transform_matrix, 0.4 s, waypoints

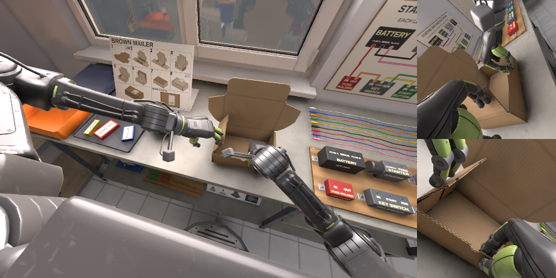R 402 -52 60, -1 -2 -100, 100 5 -1, 0, tips 14 39 124, 22 51 126, 5 52 125, -10 43 56, -22 42 51. L 402 116 120, 24 -10 -97, -42 89 -20, 55, tips 15 -12 124, 23 -81 125, 6 -82 125, -10 -40 66, -21 -39 59. Base. Head 16 54. Camera 91 22 595, 56 16 -81, 28 -96 0
right matrix: -0.051 0.999 -0.011 0.402 0.999 0.051 -0.016 -0.052 -0.015 -0.012 -1.000 0.060; gripper: 0.000; thumb: 0.014 0.039 0.124; index: 0.022 0.051 0.126; middle: 0.005 0.052 0.125; ring: -0.010 0.043 0.056; little: -0.022 0.042 0.051
left matrix: -0.876 -0.419 0.240 0.402 -0.452 0.886 -0.102 0.116 -0.170 -0.198 -0.965 0.120; gripper: 0.055; thumb: 0.015 -0.012 0.124; index: 0.023 -0.081 0.125; middle: 0.006 -0.082 0.125; ring: -0.010 -0.040 0.066; little: -0.021 -0.039 0.059
base: 0.000 0.000 0.000
head: 0.280 0.947

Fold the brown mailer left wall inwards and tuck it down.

right matrix: -0.052 0.999 -0.012 0.402 0.999 0.052 -0.015 -0.052 -0.014 -0.013 -1.000 0.059; thumb: 0.019 0.064 0.113; index: 0.020 0.037 0.120; middle: 0.005 0.046 0.122; ring: -0.010 0.042 0.056; little: -0.021 0.041 0.051
left matrix: -0.966 -0.232 0.117 0.416 -0.255 0.933 -0.254 0.094 -0.050 -0.275 -0.960 0.109; gripper: 0.048; thumb: 0.015 -0.014 0.124; index: 0.024 -0.080 0.125; middle: 0.006 -0.079 0.125
